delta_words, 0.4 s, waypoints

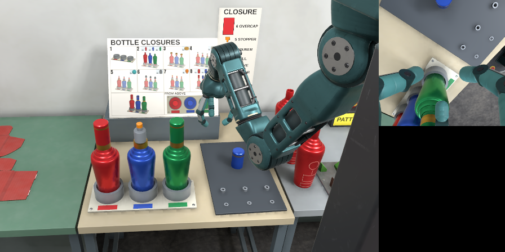R 90 584 956, 0 100 -1, 17 -1 -99, 52, tips 0 -35 152, 29 17 152, -30 17 152. Base. Camera 839, 1 54 84, 100 -2 0

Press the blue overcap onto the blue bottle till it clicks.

R right 75 down 112 away 58 tipaway 1 cw 11 open 1t500500500i500500500m500500500 B500500500
